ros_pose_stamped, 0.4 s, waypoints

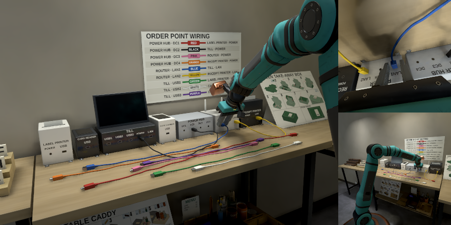R 899 -190 50, 57 6 -82, -12 99 0, 29. Camera -97 413 330, 93 -32 -19, -34 -94 -5
pose: {position: {x: 0.8993, y: -0.1903, z: 0.0497}, orientation: {x: -0.056, y: 0.952, z: 0.016, w: 0.299}}
gripper: {position: 0.0286}

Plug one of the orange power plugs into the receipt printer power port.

pose: {position: {x: 0.8688, y: -0.1844, z: 0.0758}, orientation: {x: -0.018, y: 0.954, z: 0.005, w: 0.299}}
gripper: {position: 0.0186}
